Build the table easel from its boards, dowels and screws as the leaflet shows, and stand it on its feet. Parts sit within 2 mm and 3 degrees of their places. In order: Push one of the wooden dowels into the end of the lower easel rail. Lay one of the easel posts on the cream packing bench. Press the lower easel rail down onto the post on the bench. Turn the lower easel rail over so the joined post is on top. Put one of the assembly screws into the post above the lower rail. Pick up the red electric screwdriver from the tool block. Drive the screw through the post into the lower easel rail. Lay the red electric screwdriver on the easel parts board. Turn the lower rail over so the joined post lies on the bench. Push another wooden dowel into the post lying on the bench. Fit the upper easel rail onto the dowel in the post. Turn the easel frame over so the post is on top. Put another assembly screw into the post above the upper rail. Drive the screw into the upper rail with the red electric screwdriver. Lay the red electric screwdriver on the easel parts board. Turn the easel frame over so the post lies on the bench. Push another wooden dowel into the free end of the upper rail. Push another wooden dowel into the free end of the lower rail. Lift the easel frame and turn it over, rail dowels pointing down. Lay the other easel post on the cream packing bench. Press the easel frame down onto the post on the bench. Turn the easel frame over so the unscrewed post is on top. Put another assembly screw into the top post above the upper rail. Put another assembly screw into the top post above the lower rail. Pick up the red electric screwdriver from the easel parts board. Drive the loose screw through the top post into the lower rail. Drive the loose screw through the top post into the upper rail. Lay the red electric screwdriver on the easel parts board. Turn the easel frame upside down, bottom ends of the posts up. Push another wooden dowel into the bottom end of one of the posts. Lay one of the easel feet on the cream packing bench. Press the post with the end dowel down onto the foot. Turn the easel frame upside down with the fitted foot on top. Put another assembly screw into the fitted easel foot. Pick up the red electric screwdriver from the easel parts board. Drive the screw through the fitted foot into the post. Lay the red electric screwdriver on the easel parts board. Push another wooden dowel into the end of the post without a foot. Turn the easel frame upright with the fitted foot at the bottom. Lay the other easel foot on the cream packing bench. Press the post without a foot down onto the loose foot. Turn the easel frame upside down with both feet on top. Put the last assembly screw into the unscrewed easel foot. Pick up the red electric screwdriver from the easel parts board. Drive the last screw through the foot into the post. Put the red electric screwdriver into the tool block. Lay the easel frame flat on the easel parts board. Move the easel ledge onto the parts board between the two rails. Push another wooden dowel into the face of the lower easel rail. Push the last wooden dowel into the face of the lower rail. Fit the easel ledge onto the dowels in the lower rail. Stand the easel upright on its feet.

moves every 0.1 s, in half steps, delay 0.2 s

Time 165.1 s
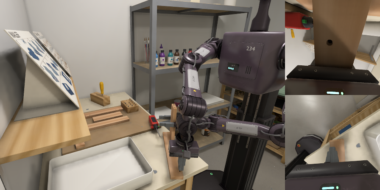C521 R543635380499600503400499507000e561537442 L526612440400499507493501400059e643595382

hold
hold
Le477494487
Le453484475
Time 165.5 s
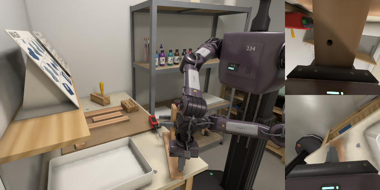C521 R543635380499600503400499507000e562537442 L526612440400500507493501400059e643595382

Le443476473
Le441472477
Le441470481
Le441470486
